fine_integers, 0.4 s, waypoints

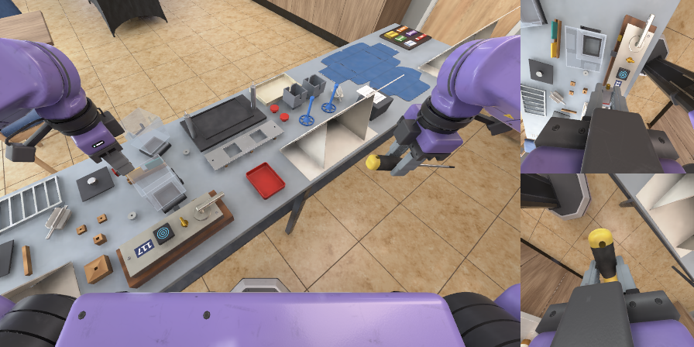R 380 -298 318, 0 0 -100, 100 0 0, 32. L 379 302 315, 0 0 -100, -72 -70 0, 19. Base. Head 0 57. Camera 120 0 682, 54 0 -84, 0 -100 0
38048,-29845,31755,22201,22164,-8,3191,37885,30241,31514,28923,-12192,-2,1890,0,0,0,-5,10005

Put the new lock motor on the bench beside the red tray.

38013,-29846,31786,22192,22153,-2,2200,37849,30238,31530,28931,-12196,-6,0,62,1,2243,-3,9993
